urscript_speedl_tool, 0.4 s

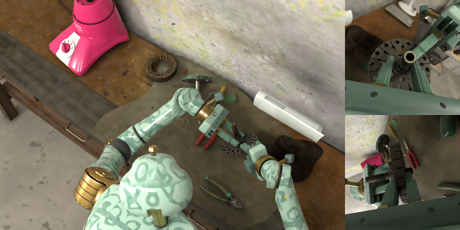R 75 1560 913, -40 51 76, 24 86 -45, 14. L 53 1556 953, 75 38 -54, -44 -31 -84, 33. Camera 2485, -8 82 56, 99 10 0

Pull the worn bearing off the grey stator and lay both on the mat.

speedl(in_tool([-0.001, -0.001, 0.000, -0.02, -0.01, 0.00]), a=5) # right
rq_move(254) # right
speedl(in_tool([0.037, 0.000, -0.043, 0.00, 0.00, 0.00]), a=5) # left
rq_move(254) # left
